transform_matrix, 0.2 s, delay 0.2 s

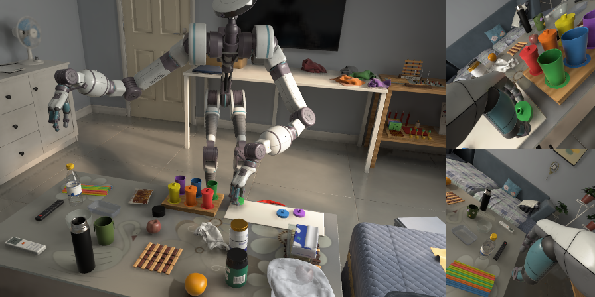R 520 -852 354, 7 -1 -100, 96 -25 7, 27, tips 21 25 153, 22 90 154, 9 54 93. L 696 20 40, 0 0 -100, -84 54 0, 52, tips 21 -19 153, 30 -92 154, 5 -90 155. Camera 2145 -167 967, -91 7 -41, 6 100 3
right matrix: 0.252 0.965 0.072 0.520 0.968 -0.252 -0.012 -0.852 0.007 0.072 -0.997 0.354; gripper: 0.027; thumb: 0.021 0.025 0.153; index: 0.022 0.090 0.154; middle: 0.009 0.054 0.093
left matrix: -0.535 -0.845 0.002 0.696 -0.845 0.535 -0.003 0.020 0.002 -0.003 -1.000 0.040; gripper: 0.052; thumb: 0.021 -0.019 0.153; index: 0.030 -0.092 0.154; middle: 0.005 -0.090 0.155

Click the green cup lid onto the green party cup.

right thumb: 0.021 0.026 0.153; middle: 0.009 0.054 0.092
left matrix: -0.539 -0.842 0.005 0.687 -0.842 0.539 -0.004 -0.008 0.001 -0.006 -1.000 0.117; gripper: 0.037; thumb: 0.022 -0.030 0.152; index: 0.030 -0.085 0.153; middle: 0.006 -0.087 0.154
